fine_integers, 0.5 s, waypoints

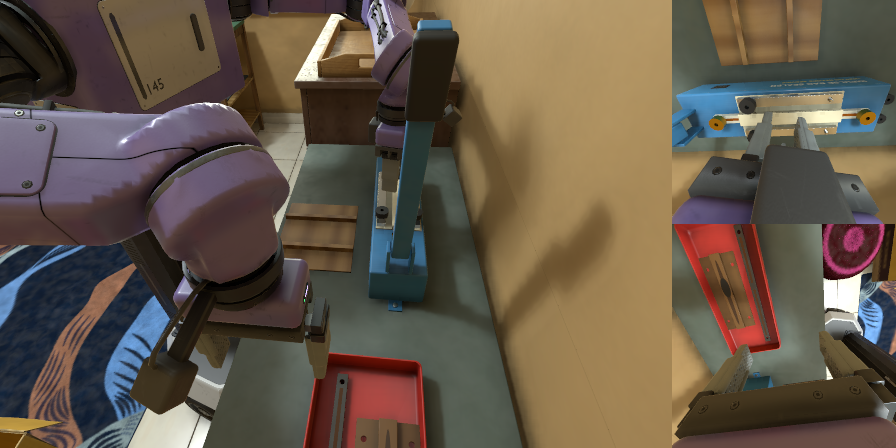R 482 -328 196, 0 0 -100, -96 -29 0, 94. L 486 92 134, 0 0 -100, -5 100 0, 33. Base. Camera 624 -451 524, -32 67 -67, 91 40 -4
48162,-32797,19588,25227,-18711,-24,9400,48617,9186,13377,-800,31385,-53,3334,0,0,0

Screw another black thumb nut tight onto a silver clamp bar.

48164,-32779,19598,25218,-18707,-13,9400,48825,21854,13321,-11927,29046,22,3334,0,0,-2
